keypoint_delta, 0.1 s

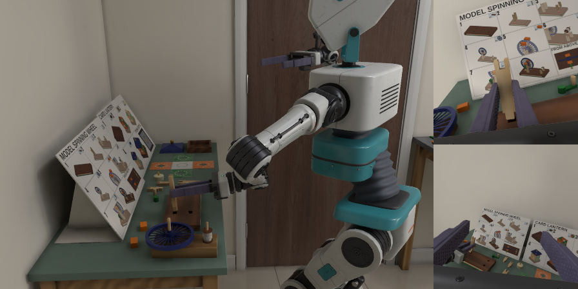R 209 163 1468, -90 7 -44, -44 2 90, 128. L -138 502 1094, -99 14 -3, -2 12 99, 23. Base. Camera 1354, -1 31 95, 100 2 0

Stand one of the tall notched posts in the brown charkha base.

L499503500500497477500503522
